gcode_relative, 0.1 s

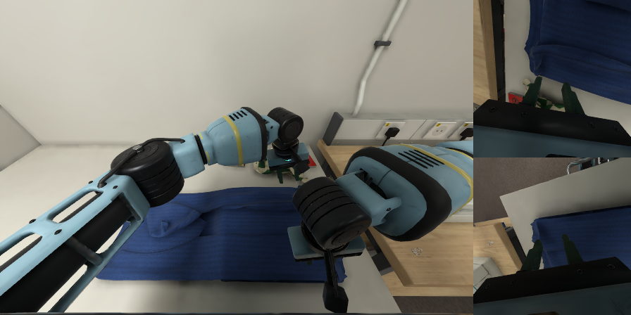R 279 -184 982, 0 -29 -96, -2 96 -29, 40. L 510 -172 980, 0 -27 -96, 0 96 -27, 40. Base. Head 0 42. Camera 167 0 1379, 74 0 -67, 0 -100 0

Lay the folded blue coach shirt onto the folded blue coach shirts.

M100 (base) 0.1 14.2 0.0
